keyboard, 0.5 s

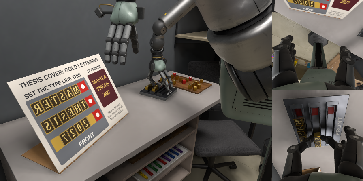R 120 411 1061, 4 100 -2, 84 -5 -54, 14, tips 0 -17 144, 23 77 145, 0 14 146, -23 79 145. L -28 137 619, 0 100 0, 38 0 92, 126, tips 0 76 145, 23 -74 147, 0 -74 147, -23 -74 147. Base. Camera 1316, 0 39 92, 100 -1 0

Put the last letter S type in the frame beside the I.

R> f6 s1 x14
